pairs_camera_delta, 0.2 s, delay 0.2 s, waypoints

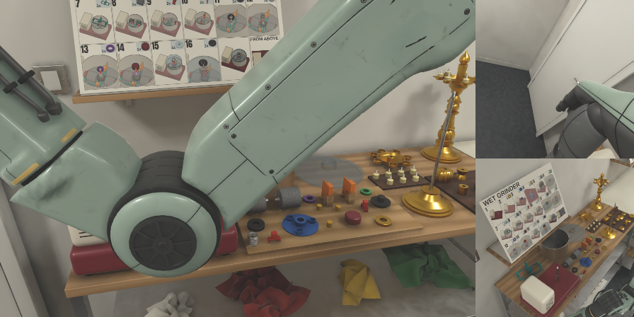R -416 28 364, 2 90 43, -86 -20 46, 77, tips 20 -11 148, 20 117 151, 8 53 90, -13 48 80. Base. Camera 562, -3 -90 -43

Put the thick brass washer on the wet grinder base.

position x=+61 y=-4 z=+75 rotation rx=-0.9 ry=+4.2 rz=+4.0 grip=-19 thumb thumb_x=+0 thumb_y=+16 thumb_z=+1 index index_x=+0 index_y=-10 index_z=-1 middle middle_x=+0 middle_y=+0 middle_z=+0 ring ring_x=+0 ring_y=+0 ring_z=+0 | base forward=+0 left=+0 turn_left=+0.0
